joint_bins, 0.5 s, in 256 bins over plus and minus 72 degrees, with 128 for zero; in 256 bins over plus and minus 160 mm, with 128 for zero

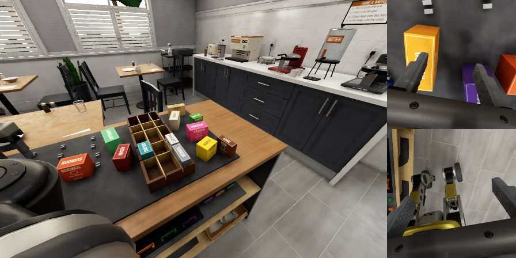R joints 119 54 -88 130 -61 98 -102, 292 -178 266, 0 0 -100, 0 -100 0, 110. L joints 71 123 -93 64 108 -78 -14, 27 741 119, 0 0 -100, 75 -67 0, 65. Torso joints 440. Base. Head 35 35. Camera 111 51 470, 66 47 -58, 58 -81 0

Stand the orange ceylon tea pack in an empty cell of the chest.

128 128 128 128 128 128 128 255 128 128 128 128 128 128 128 151 128 128 128 140 128 128
